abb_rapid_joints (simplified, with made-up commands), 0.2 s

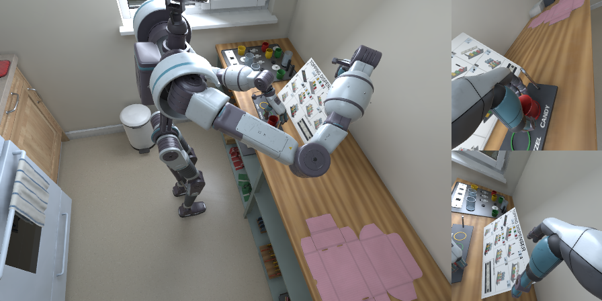R joints 79 47 -52 97 83 -77 -8, 724 -194 1230, 1 -1 -100, 64 77 0, 119, tips 21 -14 152, 30 130 154, 6 130 155. L joints 33 21 -45 115 32 -77 2, 529 -70 901, 2 2 -100, -61 79 0, 57, tips 21 -18 153, 30 -95 155, 5 -95 154. Torso joints 562. Base. Camera -134 -870 2012, 24 51 -83, 94 -34 7
T_ROB_R: MoveAbsJ [78.8,47.4,-52.4,96.8,83.1,-77.1,-7.6], v10, fine, tool0;
T_ROB_R: g_MoveTo 119.0;
T_ROB_R: Set_thumb [21.3,-13.6,151.9];
T_ROB_R: Set_index [29.9,129.6,153.6];
T_ROB_R: Set_middle [5.8,130.3,154.5];
T_ROB_L: MoveAbsJ [32.7,21.4,-45.3,115.0,32.1,-77.3,2.3], v10, fine, tool0;
T_ROB_L: g_MoveTo 56.9;
T_ROB_L: Set_thumb [21.0,-18.0,153.4];
T_ROB_L: Set_index [30.2,-95.2,154.6];
T_ROB_L: Set_middle [5.5,-95.5,154.4];
Set_torso [562.1];
Set_base [0.0,0.0,0.0];

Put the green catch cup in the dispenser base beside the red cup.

T_ROB_R: Set_thumb [21.2,-13.5,151.9];
T_ROB_R: Set_index [30.0,129.5,153.6];
T_ROB_L: g_MoveTo 65.0;
T_ROB_L: Set_thumb [21.1,-14.9,153.4];
T_ROB_L: Set_index [30.2,-100.0,154.6];
T_ROB_L: Set_middle [5.5,-100.6,154.4];
Set_base [-0.1,0.1,0.0];
